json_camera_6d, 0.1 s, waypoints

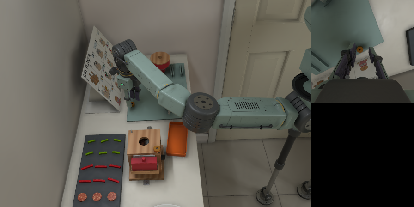R -95 -16 1286, 5 69 73, -48 65 -58, 36. Camera 1728, -5 -69 -73
{"arm": {"position": [-0.095, -0.016, 1.286], "rotation": [0.874, 0.322, -0.365, -0.484, 0.653, -0.582], "gripper": 0.036}}

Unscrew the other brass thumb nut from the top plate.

{"arm": {"position": [-0.072, 0.001, 1.191], "rotation": [0.281, 0.688, -0.670, -0.958, 0.241, -0.154], "gripper": 0.036}}
